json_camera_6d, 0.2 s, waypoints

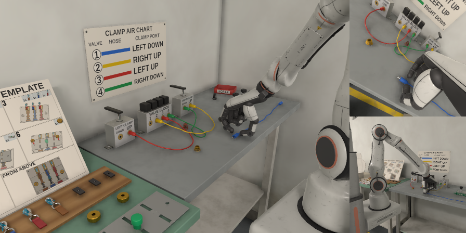R 236 68 1092, 1 93 37, -78 -23 58, 11, tips 24 43 155, 25 90 156, 9 61 105, -14 57 94, -31 55 85. Base. Camera 479, 0 -93 -38
{"arm": {"position": [0.236, 0.068, 1.092], "rotation": [-0.627, 0.295, -0.721, -0.779, -0.228, 0.585], "gripper": 0.011, "thumb": [0.024, 0.043, 0.155], "index": [0.025, 0.090, 0.156], "middle": [0.009, 0.061, 0.105], "ring": [-0.014, 0.057, 0.094], "little": [-0.031, 0.055, 0.085]}, "base": [0.000, 0.000, 0.000]}

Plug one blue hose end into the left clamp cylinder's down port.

{"arm": {"position": [0.235, 0.078, 1.094], "rotation": [-0.628, 0.296, -0.720, -0.779, -0.231, 0.583], "gripper": 0.011, "thumb": [0.025, 0.043, 0.155], "index": [0.025, 0.090, 0.156], "middle": [0.009, 0.061, 0.105], "ring": [-0.014, 0.057, 0.094], "little": [-0.030, 0.055, 0.084]}, "base": [0.000, 0.000, 0.000]}
